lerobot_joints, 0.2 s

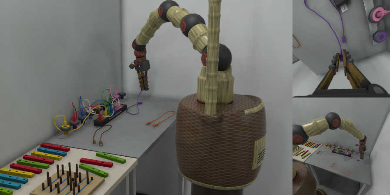R joints 31 58 8 62 -13 50 80, 679 -449 107, -4 -18 -98, 97 -24 1, 11. Torso joints 293. Base. Camera -595 1581 734, 51 -81 -28, -85 -53 0
{"j1.pos": 31.3, "j2.pos": 57.6, "j3.pos": 7.7, "j4.pos": 61.6, "j5.pos": -12.7, "j6.pos": 49.9, "j7.pos": 80.3, "grip.pos": 8, "t1.pos": 292.9, "forward.pos": 0.0, "left.pos": 0.0, "turn_left.pos": 0.0}

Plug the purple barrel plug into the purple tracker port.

{"j1.pos": 31.1, "j2.pos": 60.7, "j3.pos": 4.6, "j4.pos": 55.1, "j5.pos": -10.1, "j6.pos": 59.1, "j7.pos": 96.2, "grip.pos": 0, "t1.pos": 292.9, "forward.pos": 0.1, "left.pos": -0.1, "turn_left.pos": 0.0}
